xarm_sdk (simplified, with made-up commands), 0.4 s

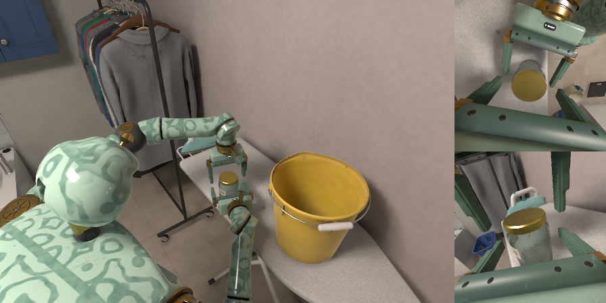R 619 19 877, 71 68 -18, 70 -72 0, 110. L 622 24 932, 2 1 -100, -74 67 -1, 110. Camera 1 -381 1576, 68 44 -59, 52 -85 -3
right.set_servo_cartesian([618.6, 18.9, 876.9, -179.8, -79.7, 44.0])
right.set_gripper_position(850)
left.set_servo_cartesian([621.7, 24.2, 932.3, -179.7, 1.1, -132.1])
left.set_gripper_position(849)

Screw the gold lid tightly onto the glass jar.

right.set_servo_cartesian([581.8, -16.5, 886.9, -179.5, -79.8, 43.8])
left.set_servo_cartesian([606.3, 30.2, 980.8, -179.8, 1.0, -132.2])
